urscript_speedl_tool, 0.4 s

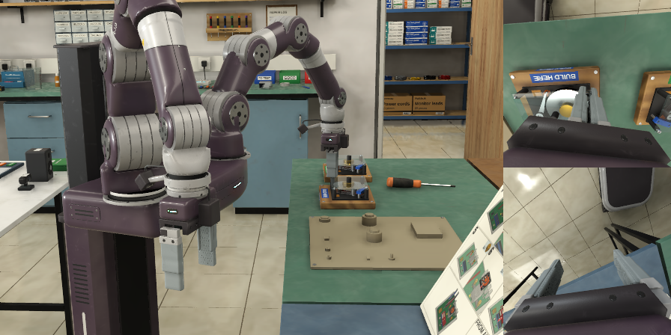R -102 390 966, 0 100 0, 41 0 91, 94. L 229 472 1902, 0 100 0, 32 0 95, 8. Base. Camera 529, 0 23 97, 100 2 0

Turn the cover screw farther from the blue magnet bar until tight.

speedl(in_tool([0.000, 0.000, 0.000, 0.00, 0.00, 0.00]), a=5) # right
rq_move(0) # right
speedl(in_tool([0.001, -0.001, 0.001, 0.00, 0.01, 2.23]), a=5) # left
rq_move(255) # left
set_base([0.000, 0.000, 0.000])
